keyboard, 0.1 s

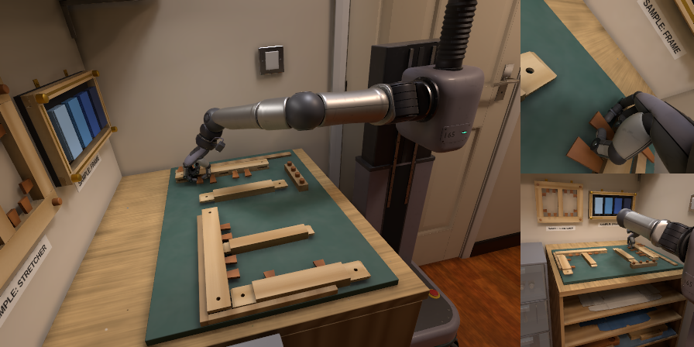R -225 427 791, 10 99 0, -98 10 -16, 7, tips 15 25 91, 15 51 92, 5 37 56, -8 35 50. Base. Camera 449, -4 46 88, 100 8 0

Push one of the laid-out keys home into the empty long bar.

> z6 thumb -1 -2 0 index 0 3 0
